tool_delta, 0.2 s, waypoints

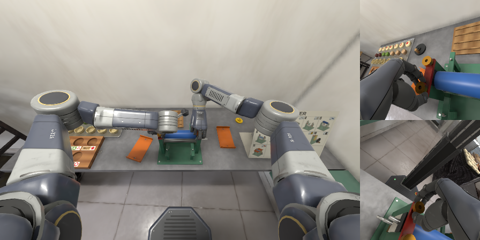R 103 509 360, 0 100 0, -1 0 -100, 20, tips 15 31 123, 24 66 125, 6 66 125, -10 40 64, -21 39 58. L -101 509 356, -1 100 0, 63 0 -77, 20, tips 16 -31 123, 24 -65 125, 6 -66 124, -10 -40 64, -21 -39 58. Base. Head 0 48. Camera 1528, 0 75 67, 100 0 0

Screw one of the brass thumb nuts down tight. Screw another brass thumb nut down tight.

R500501499500500537484t502521493i498487497m500487495r500500497l501500498 L500500500499501538484t502478492i498514496m500512496r500500497l500500499 B500500500
